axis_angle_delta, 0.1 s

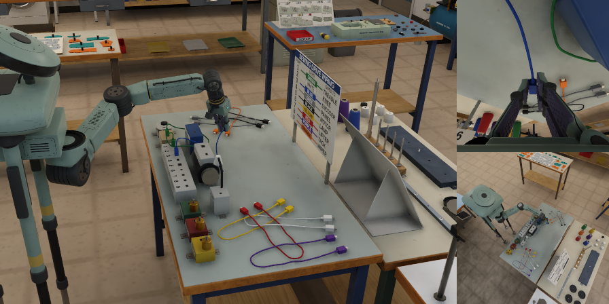R 805 404 91, 25 26 -93, -73 68 0, 14. Base. Camera 480 -1532 1060, 15 86 -49, 99 -17 1

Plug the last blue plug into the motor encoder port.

position: 0.0 0.0 0.4; rotation: 0.43 0.62 0.66 0.1; gripper: 0.8
base: 0.0 0.0 0.0
